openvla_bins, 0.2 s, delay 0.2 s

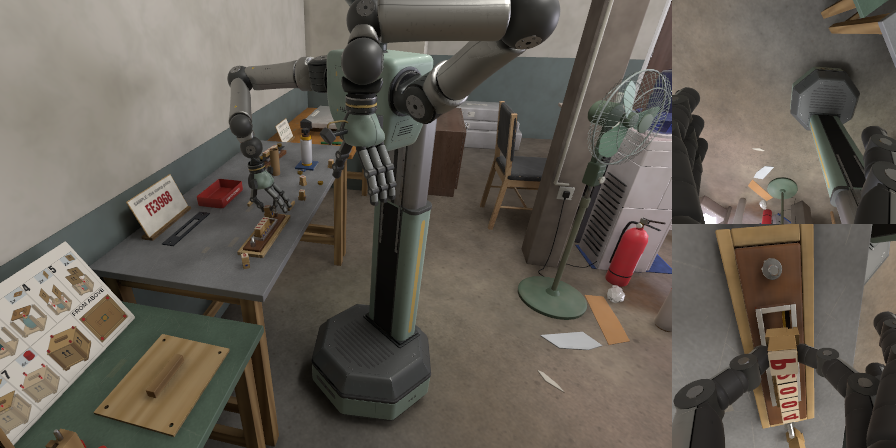R -255 -61 1437, 16 87 46, 96 -2 -28, 16, tips 0 -18 144, 23 78 145, 0 15 146, -23 78 145. L 47 -87 802, 0 87 50, -60 -40 69, 126, tips 0 76 145, 23 -74 147, 0 -74 147, -23 -74 147. Base. Camera 757, 0 -87 -50

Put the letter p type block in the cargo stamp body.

128 128 128 128 128 128 1 128 128 128 128 128 128 128 128 128 128 128 128 128 128 128 128 128 128 255 128 128 128 128 128 128 128 128 128 128 128 128 128 128 128
